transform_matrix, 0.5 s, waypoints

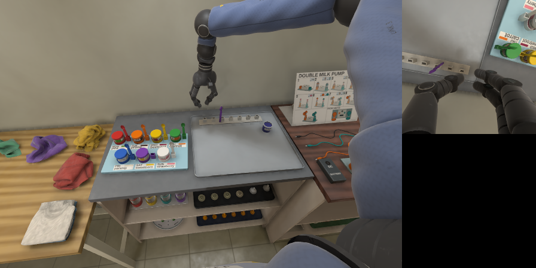R 845 -228 187, 4 4 -100, 1 100 4, 20, tips 0 -22 177, 15 21 177, -15 20 178. Base. Head -15 46. Camera 136 -27 721, 67 -18 -72, -26 -97 0
matrix: -0.999 0.012 0.038 0.845 0.014 0.999 0.044 -0.228 -0.037 0.045 -0.998 0.187; gripper: 0.020; thumb: 0.000 -0.022 0.177; index: 0.015 0.021 0.177; middle: -0.015 0.020 0.178
base: 0.000 0.000 0.000
head: -0.265 0.803

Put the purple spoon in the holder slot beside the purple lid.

matrix: -0.882 0.465 0.076 0.846 0.468 0.883 0.027 -0.335 -0.055 0.060 -0.997 0.162; index: 0.015 0.021 0.178; middle: -0.015 0.019 0.178
